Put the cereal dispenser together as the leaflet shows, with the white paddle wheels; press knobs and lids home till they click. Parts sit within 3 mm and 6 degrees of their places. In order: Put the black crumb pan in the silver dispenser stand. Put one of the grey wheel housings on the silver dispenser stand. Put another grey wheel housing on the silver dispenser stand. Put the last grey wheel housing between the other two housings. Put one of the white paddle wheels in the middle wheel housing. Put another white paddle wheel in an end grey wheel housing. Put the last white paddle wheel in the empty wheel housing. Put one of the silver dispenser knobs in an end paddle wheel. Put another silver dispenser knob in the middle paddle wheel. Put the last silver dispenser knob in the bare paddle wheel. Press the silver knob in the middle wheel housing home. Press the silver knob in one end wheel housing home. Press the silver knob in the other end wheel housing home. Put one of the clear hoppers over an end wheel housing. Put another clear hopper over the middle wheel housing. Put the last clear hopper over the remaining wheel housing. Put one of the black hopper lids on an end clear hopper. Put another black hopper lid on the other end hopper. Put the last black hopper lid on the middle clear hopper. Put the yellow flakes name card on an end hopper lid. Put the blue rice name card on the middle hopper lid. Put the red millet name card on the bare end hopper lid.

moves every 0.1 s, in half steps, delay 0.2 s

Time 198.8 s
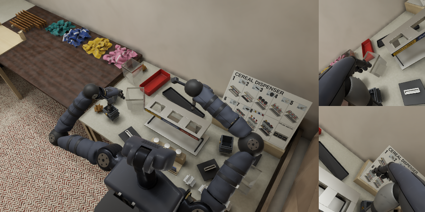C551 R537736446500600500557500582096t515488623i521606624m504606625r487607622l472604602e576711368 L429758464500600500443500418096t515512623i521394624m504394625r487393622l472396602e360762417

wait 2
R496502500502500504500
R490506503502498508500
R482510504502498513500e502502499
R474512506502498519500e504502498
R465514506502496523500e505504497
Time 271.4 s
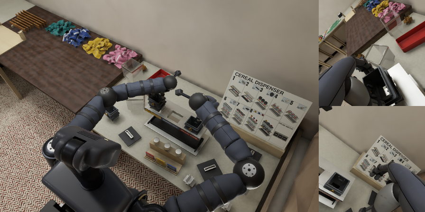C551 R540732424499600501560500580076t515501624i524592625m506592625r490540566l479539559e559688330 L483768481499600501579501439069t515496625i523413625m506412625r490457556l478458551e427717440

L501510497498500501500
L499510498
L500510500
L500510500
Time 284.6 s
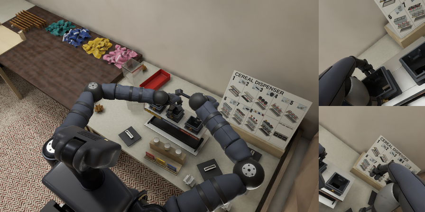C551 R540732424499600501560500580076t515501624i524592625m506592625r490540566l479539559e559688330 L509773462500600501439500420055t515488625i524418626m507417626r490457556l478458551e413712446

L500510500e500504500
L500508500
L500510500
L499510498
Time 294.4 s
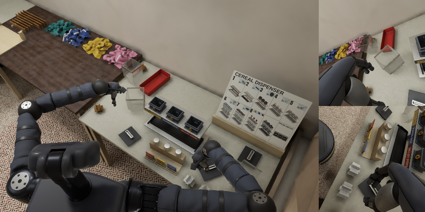C551 R541785373531591473439541568025t515527624i523567625m506567625r490540566l478539559e563694305 L430755473500600501483501401076t515499624i524408626m506407626r490460566l478461559e351704414

R558558429490478496500
R556562433490478498500
R549566443492482498500
R543570453494486498500
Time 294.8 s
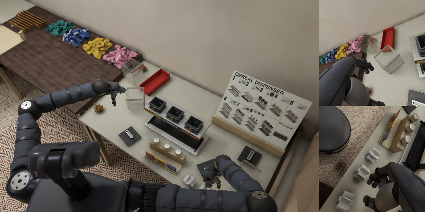C551 R555799357539588472430548553025t515527624i523567625m506567625r490540566l478539559e562689304 L430755473500600501483501401076t515499624i524408626m506407626r490460566l478461559e351704414

R529560469
R514546484
R504526496500500498500
hold
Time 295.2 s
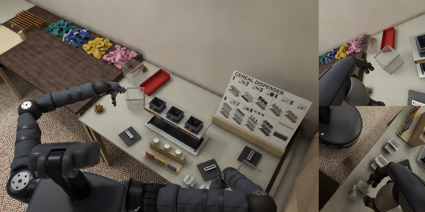C551 R561811351541587472428550548025t515527624i523567625m506567625r490540566l478539559e563695306 L430755473500600501483501401076t515499624i524408626m506407626r490460566l478461559e351703414

hold
hold
hold
hold
R504514498t500505500i500497500m500496500
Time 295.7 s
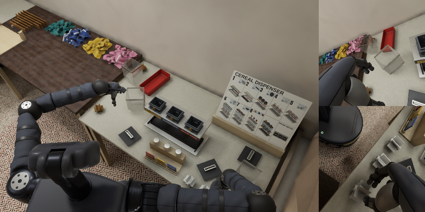C551 R561811351542587472428550548025t515527624i523567625m506567625r490540566l478539559e564696306 L430755473500600501483501401076t515499624i524408626m506407626r490460566l478461559e351703414

R506530496
R508538494m500496500
R508534496t500504500i500497500m500495500
R506522498
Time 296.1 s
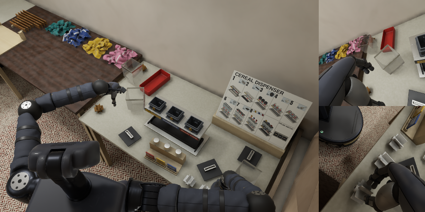C551 R562817350541587472428550549017t515531624i523564625m506563625r490540566l478539559e564699307 L430755473500600501483501401076t515499624i524408626m506407626r490460566l478461559e351703414

Rt500503500i500497500m500495500
Rt500504500i500497500m500495500
Ri500497500m500495500
Rt500504500i500497500m500495500
